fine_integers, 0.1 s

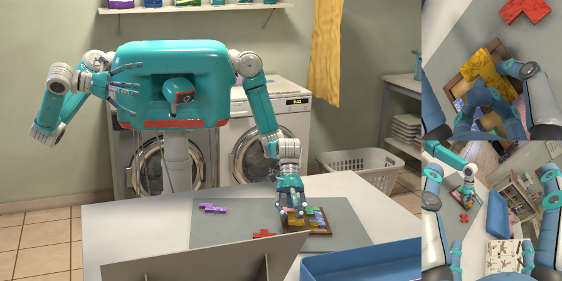R 428 -92 443, -7 98 -19, 99 8 8, 126, tips 0 -73 123, 72 0 123, 0 72 123, -72 0 123. L 493 366 52, 60 -4 -80, -6 -100 1, 18, tips 0 16 123, 97 0 107, 0 -16 124, 17 0 79. Camera 1769 74 765, -94 3 -34, 4 100 -1
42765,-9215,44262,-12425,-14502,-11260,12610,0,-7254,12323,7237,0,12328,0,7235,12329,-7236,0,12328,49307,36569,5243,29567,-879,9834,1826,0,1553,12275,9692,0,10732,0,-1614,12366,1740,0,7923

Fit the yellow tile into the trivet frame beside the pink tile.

42756,-9214,44260,-12421,-14508,-11266,12610,0,-7253,12323,7235,0,12329,0,7235,12329,-7235,0,12329,49255,36404,4899,29874,-887,9792,380,0,800,11981,9722,0,10700,0,-464,11811,1742,0,7987
